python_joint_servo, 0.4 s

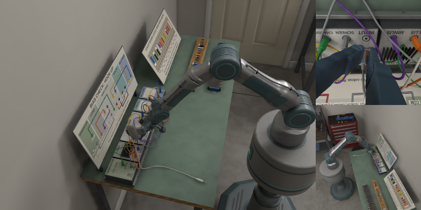R joints -14 47 96 -19 9 45, 710 161 92, 46 6 -88, 17 97 16, 10. Torso joints 267. Base. Camera 252 995 1328, 26 -63 -73, -94 -33 -5
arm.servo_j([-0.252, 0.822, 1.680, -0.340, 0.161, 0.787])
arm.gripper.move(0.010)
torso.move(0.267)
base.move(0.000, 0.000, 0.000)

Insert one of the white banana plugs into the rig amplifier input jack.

arm.servo_j([-0.266, 0.796, 1.731, -0.436, 0.142, 0.896])
arm.gripper.move(0.000)
